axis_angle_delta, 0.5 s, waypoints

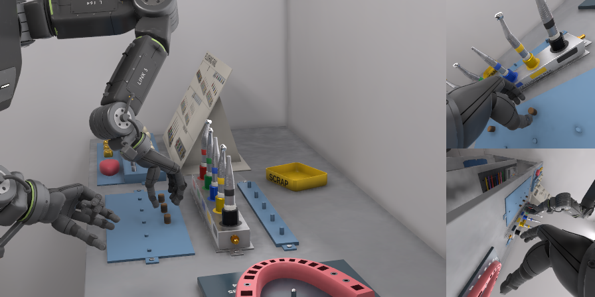R 422 -242 118, 85 15 -50, -18 98 0, 81, tips 12 -10 103, 20 89 104, 5 90 105, -8 34 55, -18 32 50. L 417 120 49, 0 0 -100, -82 -57 0, 30, tips 13 -18 104, 18 -60 105, 3 -60 105, -11 -61 102, -23 -63 91. Base. Camera 807 -1239 514, -19 95 -25, 98 19 -3

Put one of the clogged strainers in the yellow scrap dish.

right thumb: 0.0 0.0 0.0; index: 0.0 0.0 0.0; middle: 0.0 -0.1 0.0; little: 0.0 0.0 0.0
left position: 0.0 0.2 -2.9; rotation: 0.33 -0.80 0.50 0.1; gripper: 2.3; thumb: 0.0 -0.3 0.0; index: 0.0 0.3 0.0; middle: 0.0 0.2 0.0; ring: 0.0 0.3 0.0; little: 0.0 0.2 0.0
base: 0.0 0.0 0.0
